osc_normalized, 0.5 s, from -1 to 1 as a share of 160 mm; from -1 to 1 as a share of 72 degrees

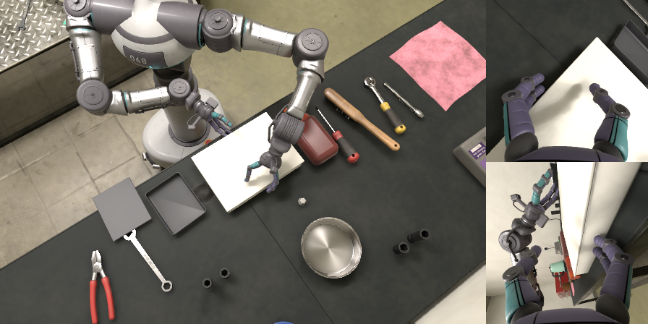R 230 247 52, 42 89 -17, -7 -16 -98, 60, tips 0 -36 96, 8 35 97, -8 35 97. L 367 356 50, 65 -28 -71, -15 -96 24, 52, tips 0 32 96, 8 -31 97, -8 -31 97. Camera 651 369 965, -34 -7 -94, -19 98 0

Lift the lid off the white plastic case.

[0.044, 0.038, 0.000, -0.002, -0.002, 0.002, -0.46, 0.000, 0.000, 0.000, 0.000, 0.000, 0.000, 0.000, 0.000, 0.000, -0.040, -0.040, 0.007, 0.000, 0.000, 0.000, -0.02, 0.000, 0.000, 0.000, 0.000, 0.000, 0.000, 0.000, 0.017, 0.000]
